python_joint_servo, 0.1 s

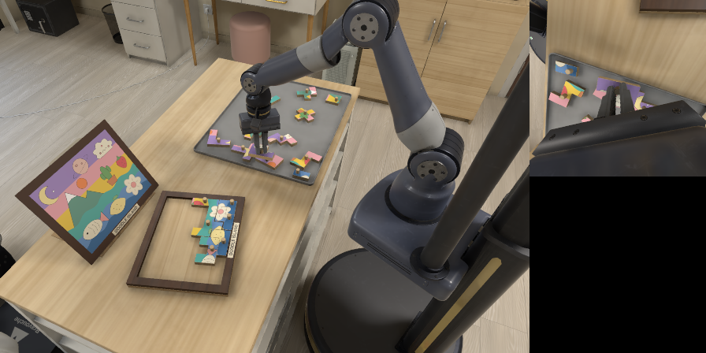R joints -18 42 82 7 62 48, 491 166 889, -12 7 -99, 54 84 -1, 11. Torso joints 476. Base. Camera -101 755 1645, 48 -49 -72, -72 -70 0
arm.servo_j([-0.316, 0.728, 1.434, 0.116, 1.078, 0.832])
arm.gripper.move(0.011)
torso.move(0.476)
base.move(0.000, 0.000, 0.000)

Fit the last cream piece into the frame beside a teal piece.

arm.servo_j([-0.411, 0.790, 1.322, 0.150, 1.079, 1.191])
arm.gripper.move(0.000)
